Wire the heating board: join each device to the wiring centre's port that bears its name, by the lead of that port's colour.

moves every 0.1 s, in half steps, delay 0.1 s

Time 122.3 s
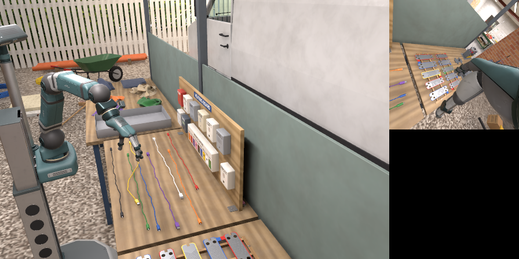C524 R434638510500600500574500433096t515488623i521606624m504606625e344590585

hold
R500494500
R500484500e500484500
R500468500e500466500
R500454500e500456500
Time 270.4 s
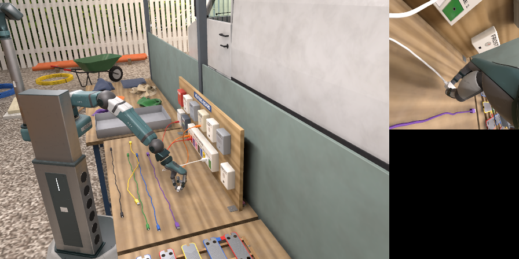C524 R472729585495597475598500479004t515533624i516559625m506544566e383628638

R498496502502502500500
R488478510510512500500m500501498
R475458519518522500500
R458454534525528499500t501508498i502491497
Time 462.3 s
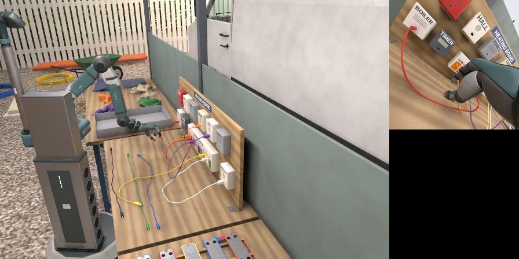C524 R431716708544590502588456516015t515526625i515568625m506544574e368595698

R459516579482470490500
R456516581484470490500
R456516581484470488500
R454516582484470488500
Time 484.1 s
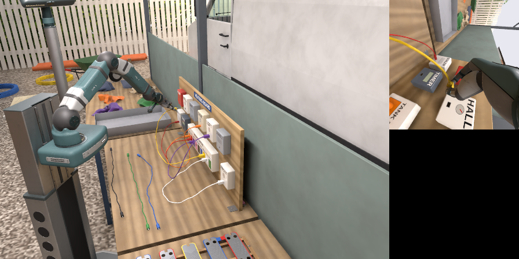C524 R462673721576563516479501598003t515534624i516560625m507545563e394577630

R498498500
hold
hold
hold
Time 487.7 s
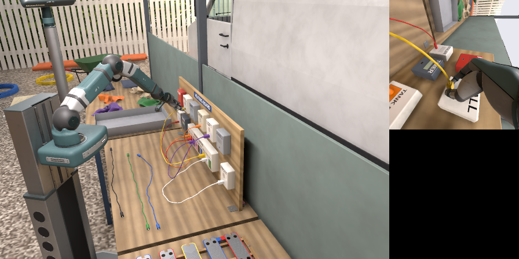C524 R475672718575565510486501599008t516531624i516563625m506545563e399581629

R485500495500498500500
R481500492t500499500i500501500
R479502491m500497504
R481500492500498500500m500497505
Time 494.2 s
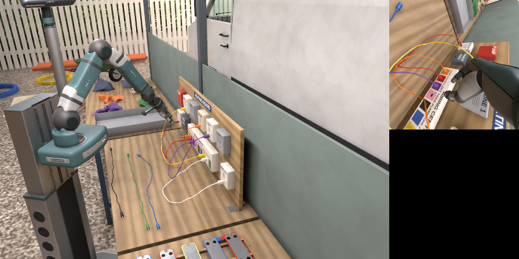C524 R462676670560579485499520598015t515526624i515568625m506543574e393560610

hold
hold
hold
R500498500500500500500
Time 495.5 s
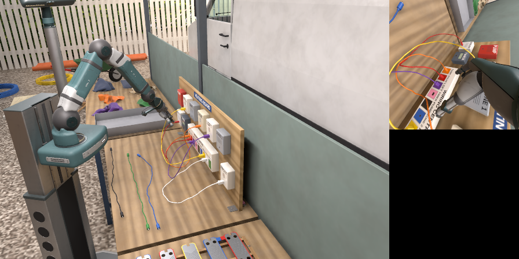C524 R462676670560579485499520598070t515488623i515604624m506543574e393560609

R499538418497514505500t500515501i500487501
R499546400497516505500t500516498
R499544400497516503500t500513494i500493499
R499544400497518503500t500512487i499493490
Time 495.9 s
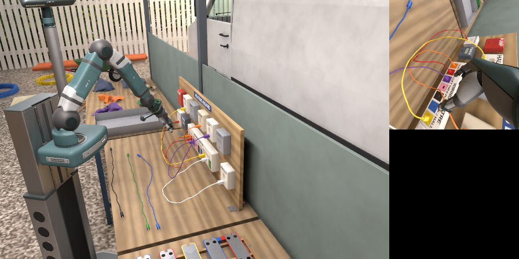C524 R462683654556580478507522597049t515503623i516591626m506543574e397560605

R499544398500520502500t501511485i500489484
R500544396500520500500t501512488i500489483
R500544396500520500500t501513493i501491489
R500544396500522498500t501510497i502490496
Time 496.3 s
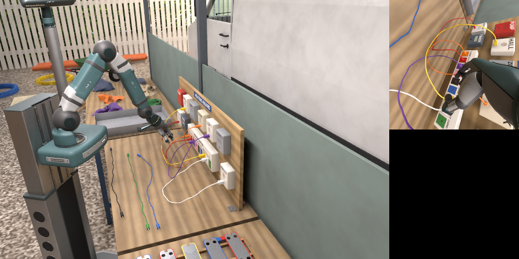C524 R461692636552581471519522596031t516515609i515579612m506543574e401561602

R498542395503522497500t501505499i502490499
R498542395503524495500t501500500i501495500
R498542395504524493500t500499500i500497500
R498542395504526491500
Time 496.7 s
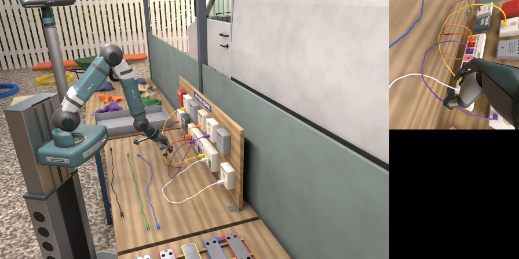C524 R460701614548580465534520592017t517524606i518569607m506543574e409565596

R496540395504526491500t500503500
R494538392503526488500t500502499i500497499
R494538392503528486500t500502500i500499500
R492538392503528484500t500503499i500496499m500500499
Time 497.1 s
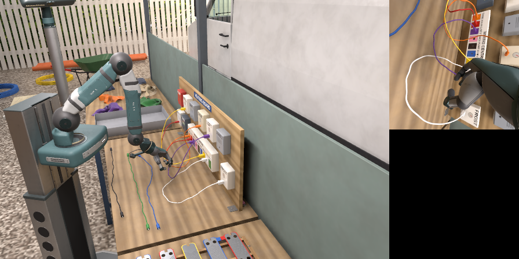C524 R459709593546578458552514584015t517525606i517568607m506543574e420574588

R492536392501528484500t500501500i500501500m500500501
R490534392499530484500
R490532392499530484500i500502501m500500501
R488530393499530487500
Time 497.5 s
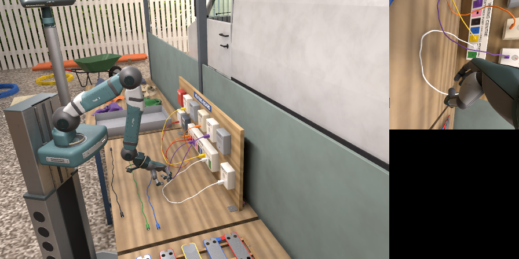C524 R457718568545573449572504569013t517527606i517567607m506543574e433590570

R488526393500530492500
R486522393499532496500
R484518392498530498500
R480512402498528500500
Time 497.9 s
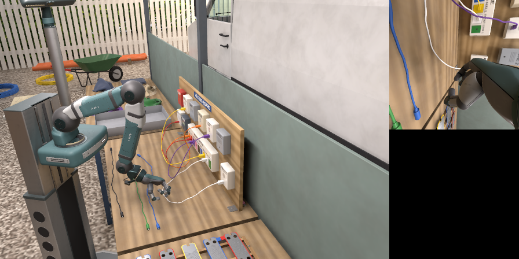C524 R455722548538571441584500554014t517527606i517568608m506543575e434596557

R479510416500524500500
R483516437500518500500
R489522457500512500500
R495516476
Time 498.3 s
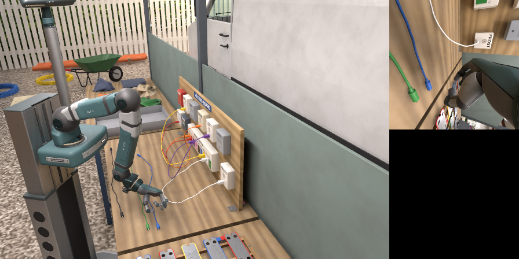C524 R451726529527571435593500537014t517527606i517568608m506543575e431601542

hold
R498500498
R500500500500500500500
hold
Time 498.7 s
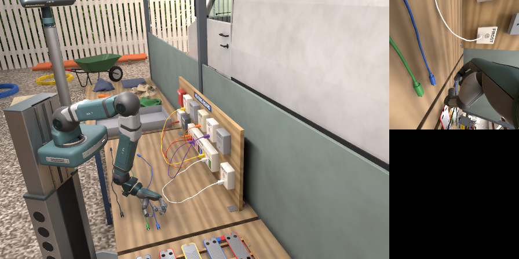C524 R450728528525571434593500536014t517527606i517568608m506543575e431602541

R500500500
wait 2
R500522500
R502542502
R502550502
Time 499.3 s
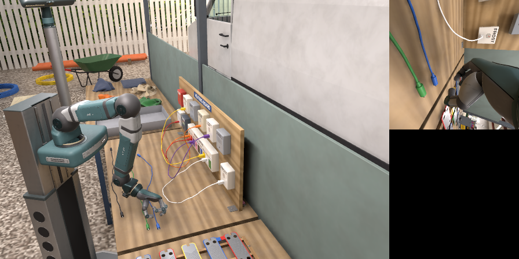C524 R450731528525571434593500536014t517527606i517568608m506543575e432603541

R502544500
R500538498
R500534498
R500530498
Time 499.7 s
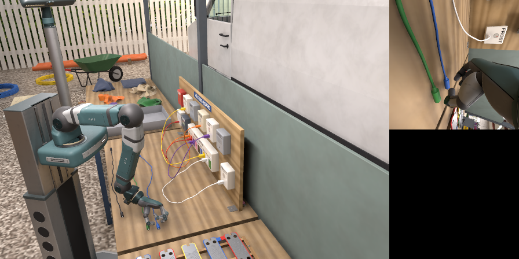C524 R450741527525571434593500536014t517527606i517568608m506543575e434615540

R500524498
R500516498500500500500
Rt504499501
hold
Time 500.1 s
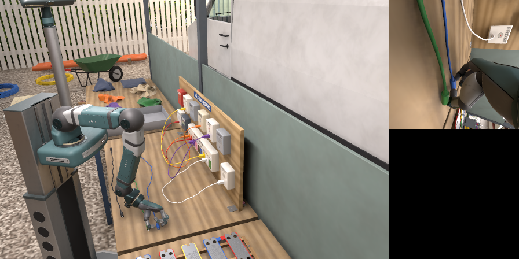C524 R451743527525571434593501536013t512528605i517568608m506543575e434618539

Rt507498502
Rt508498501
Rt507504501i500495500
R497504503t506504501
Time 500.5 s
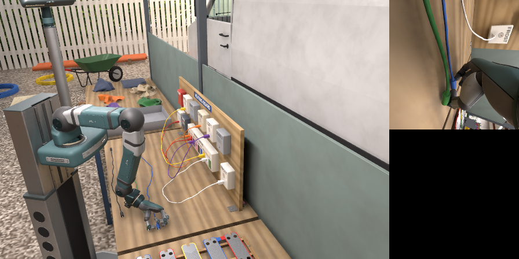C524 R451743526525571434593501536012t512528606i517567608m506543575e434618539

R497502503i500495500
R500502502t505502500i501494500
hold
Rt504501500i501494500
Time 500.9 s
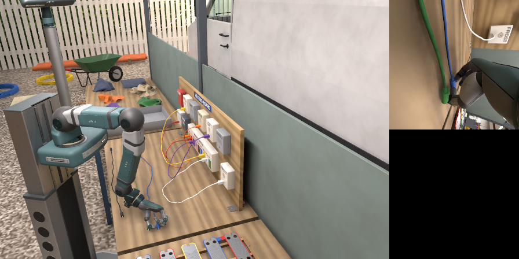C524 R451743527525571434593501536005t514532606i518560608m506543574e434617539

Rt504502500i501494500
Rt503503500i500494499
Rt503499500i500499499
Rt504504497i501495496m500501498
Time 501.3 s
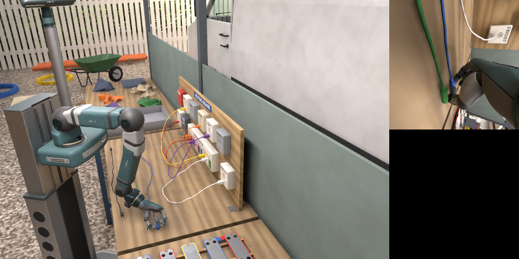C524 R451743527525571434593501536002t514533607i518557609m506543574e434617539

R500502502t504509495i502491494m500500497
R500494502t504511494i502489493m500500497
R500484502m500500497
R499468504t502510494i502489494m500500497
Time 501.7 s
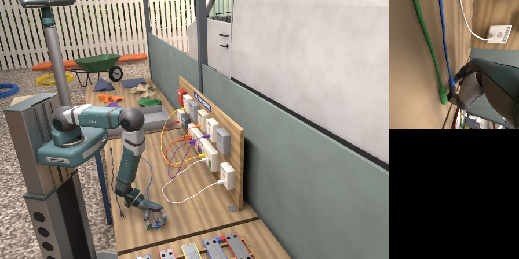C524 R451742527525571434593500536001t517534606i518557608m506543572e434617539

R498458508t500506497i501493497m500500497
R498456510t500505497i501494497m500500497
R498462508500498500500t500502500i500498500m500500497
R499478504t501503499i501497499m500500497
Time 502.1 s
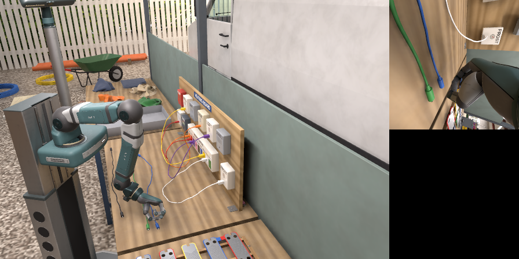C524 R450734529526571434593500536000t517538604i520551605m506544568e433609541

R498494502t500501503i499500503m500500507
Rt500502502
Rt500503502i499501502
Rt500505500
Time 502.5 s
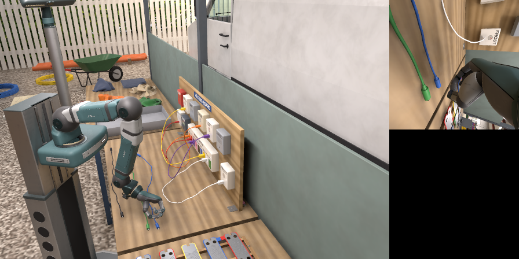C524 R450732529526571434593500537000t517539606i519551608m506543573e433607541

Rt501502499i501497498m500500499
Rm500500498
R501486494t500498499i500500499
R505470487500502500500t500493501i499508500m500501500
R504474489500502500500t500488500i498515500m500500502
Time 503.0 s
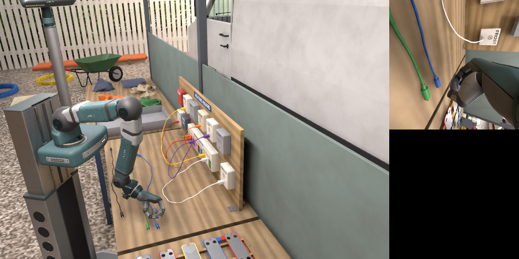C524 R450730528526571434593500536000t517539606i519552608m506543572e432603541

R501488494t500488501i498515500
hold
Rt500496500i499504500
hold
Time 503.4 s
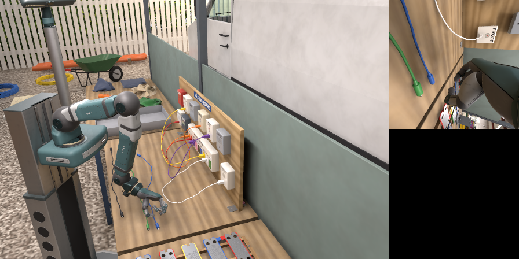C524 R451728527525571434593500536013t517527607i517567608m506543574e431601541

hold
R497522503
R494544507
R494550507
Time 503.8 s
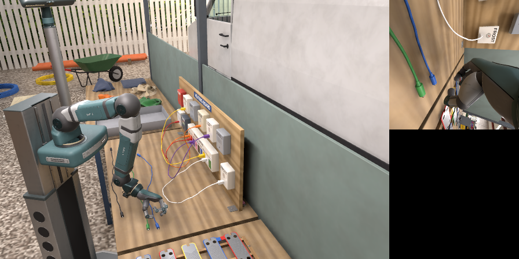C524 R450731527525571434593500536014t517526607i517568608m506543574e431603541

R497546505
R497540503
R500536500
R500530498
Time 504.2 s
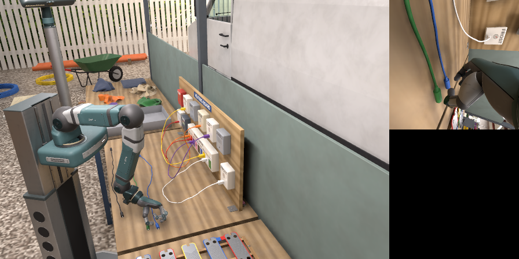C524 R450740528526571434593500536014t517526607i517568608m506543574e434614540

R500526498
hold
R500512500t505499500
R500510502t507498501
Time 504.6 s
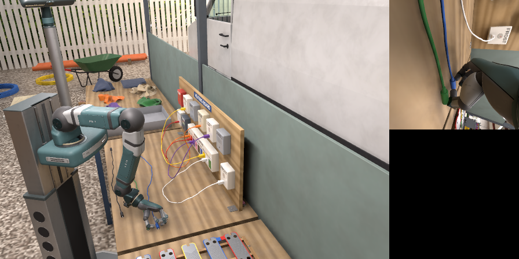C524 R450743527525571434593501536013t511528606i517568608m506543574e434618539

Rt509498501
Rt510498501
Rt509503501i501495500
R503506505t507504501
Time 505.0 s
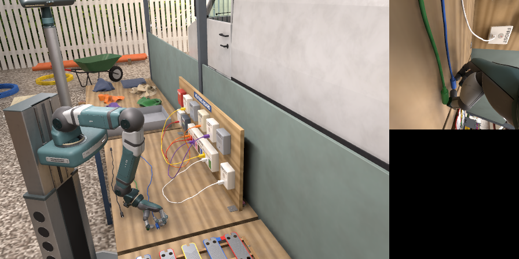C524 R449743527524571434593502536013t512527606i517568608m506543574e434618539

R503502505t506504500i501495500
Ri500495500
Rt505502500i500495500
Ri500495500
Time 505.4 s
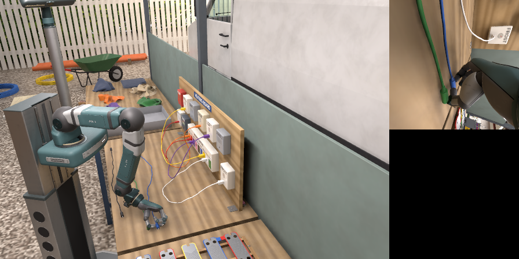C524 R450743527525571434593501536007t513530606i518561608m506543574e434617539

R500502502t504497500i501495500
Ri501495500
Rt504497500i501495500
Ri501495500
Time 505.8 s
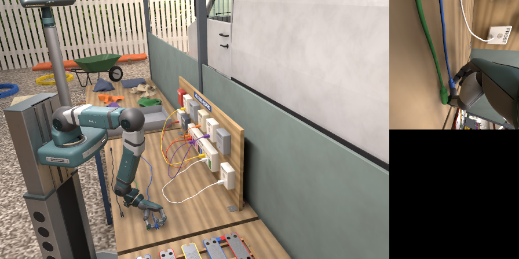C524 R450743527525571434593501536005t514529605i519555608m506543574e434617540

Rt504502500i500499499
R500496502t504507498i500495496m500500498
R500486502t504511496i501492494m500500497
R499472506t503511495i502489493
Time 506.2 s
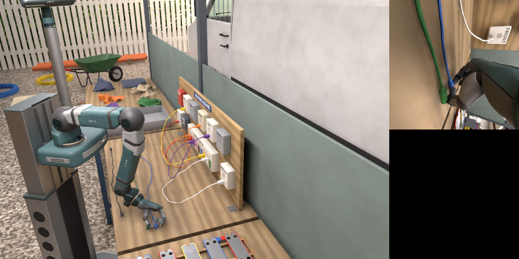C524 R450742527525571434593501536003t516531606i519554608m506543573e434617540

R498460508t501508495i502490493m500500497
R498456510500498498500t501506497i501493497m500500497
R498460508t501507498i500494498m500500497
R499476504t500502503i498503504m500500504
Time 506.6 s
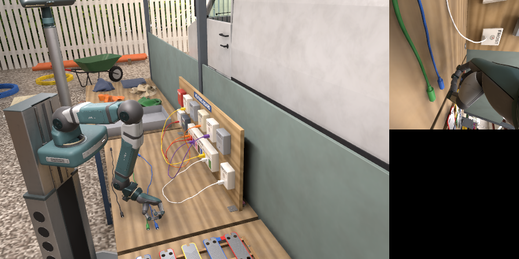C524 R449733529526571434593499537000t518537604i521547605m506543569e433608541

Rt500503503
R498500500t500504502
Rt500505500
R500498500t501501499i500499499
R503486495t501497499i500502499
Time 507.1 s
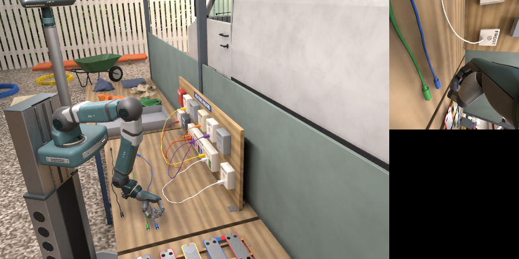C524 R449732529526571435593499537000t517540607i519552608m506543574e433607541

R504472489500502502500t500492501i498509500
R503476488t500488500i498515500
Rt500489501i498514500
hold
